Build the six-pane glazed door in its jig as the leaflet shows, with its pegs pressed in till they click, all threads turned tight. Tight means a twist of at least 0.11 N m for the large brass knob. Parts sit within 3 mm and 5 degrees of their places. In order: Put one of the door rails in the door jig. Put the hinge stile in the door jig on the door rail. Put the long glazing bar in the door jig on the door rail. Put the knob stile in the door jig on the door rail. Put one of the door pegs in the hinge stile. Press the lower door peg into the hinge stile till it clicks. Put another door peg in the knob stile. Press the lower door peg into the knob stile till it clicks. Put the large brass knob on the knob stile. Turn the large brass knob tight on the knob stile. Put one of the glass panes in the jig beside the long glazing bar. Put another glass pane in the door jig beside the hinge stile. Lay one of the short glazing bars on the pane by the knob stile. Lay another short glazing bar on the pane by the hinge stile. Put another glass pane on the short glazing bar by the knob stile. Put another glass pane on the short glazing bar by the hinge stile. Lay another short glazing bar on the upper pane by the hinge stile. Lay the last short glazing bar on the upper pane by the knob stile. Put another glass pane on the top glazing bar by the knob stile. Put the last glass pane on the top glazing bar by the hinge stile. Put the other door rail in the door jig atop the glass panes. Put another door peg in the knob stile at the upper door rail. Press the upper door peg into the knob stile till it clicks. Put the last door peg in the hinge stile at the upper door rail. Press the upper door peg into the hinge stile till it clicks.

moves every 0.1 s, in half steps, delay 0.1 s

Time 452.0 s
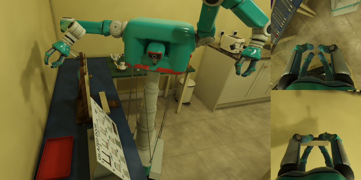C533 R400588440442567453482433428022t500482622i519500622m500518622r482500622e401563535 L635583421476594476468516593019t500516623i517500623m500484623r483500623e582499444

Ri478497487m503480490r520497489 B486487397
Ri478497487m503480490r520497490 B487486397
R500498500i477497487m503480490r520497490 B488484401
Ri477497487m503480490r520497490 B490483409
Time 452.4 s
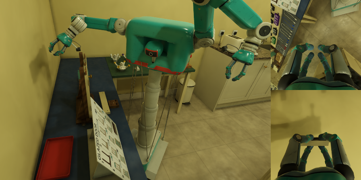C533 R391588475434567465468433433022t500482622i519500622m500518622r482500622e409562563 L618582410472594481487516598019t500516623i517500623m500484623r483500623e572499443

Ri477497487m503480490r520497489 B491481418
Ri477497487m503480489r520497489 L500498500 B492479432
R500498497i477497487m503480489r520497489 B493477443
Ri477497487m503480489r520497489 L503498500 B494476453
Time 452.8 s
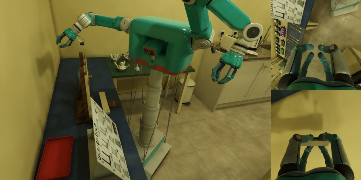C533 R388588512428567480455433441022t500482622i519500622m500518622r482500622e425562596 L597582401469594487508516598019t500516623i517500623m500484623r483500623e558499442

R500498497i477497486m503481489r520497489 B495475468
Ri477497486m503481489r520497489 B497474480
Ri477497486m503481489r520497489 L501498501
R499498499i477497486m503481489r520497489
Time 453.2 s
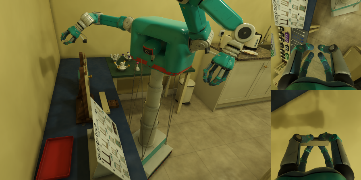C533 R389588523427567485450433444022t500482622i519500622m500518622r482500622e430563603 L589582398468594489515516598019t500516623i517500623m500484623r483500623e554499442

Ri477497486m503481489r520497489
Ri477497486m503481489r520497489
Ri477497486m503481489r520497489
Ri477497486m503481489r520497489
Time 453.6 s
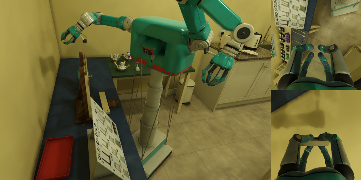C533 R389588524427567485450433445022t500482622i519500622m500518622r482500622e430563603 L588582398468594489515516597019t500516623i517500623m500484623r483500623e554498442

R501498499i477497486m503481489r520497489
Ri477497486m503481489r520497489 L503498500
Ri477497486m503481489r519497489
Ri477497486m503481489r519497489 L501498501 B500500500
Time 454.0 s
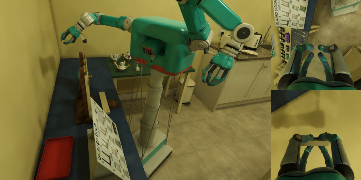C533 R389588523427567485450433444022t500482622i519500622m500518622r482500622e430563603 L588582398468594489515516597019t500516623i517500623m500484623r483500623e554498442

R500496500498496504500i477497487m503481490r519497490
R497496494497492506500i477497487m503481490r519497490
R498490489495488513500i477497486m503481489r519497489 L500496503
R494484479491484520500i477497486m503481489r519497489 L500496503
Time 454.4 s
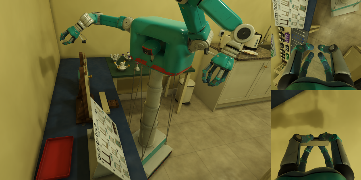C533 R388588521426564481455431443022t500482622i519500622m500518622r482500622e430563603 L589583398468594489515516598019t500516623i517500623m500484623r483500623e554499442

R492478453491480525500i477497486m503481489r519497489
R492472428492478529500i477497487m503481490r519497490
R504472408493482531500t501514493i477497487m503481490r519497490
R520474402495484532500t501514493i477497487m503481490r519497490
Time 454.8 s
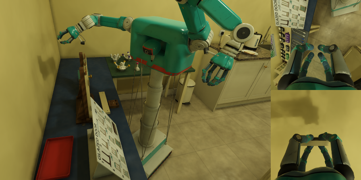C533 R386584512419550468474422443022t500482622i519500622m500518622r482500622e429567601 L588582398468594489515516598019t500516623i517500623m500484623r483500623e554499442

R546482406496488534500t501514493i477497487m503481490r519497490
R569494418500494535500i477497487m503481490r519497490 L506498503
R588510439503498533500i477497487m503481490r519497490 L506498503
R599524464505500531500i477497487m503481490r519497490e502550426
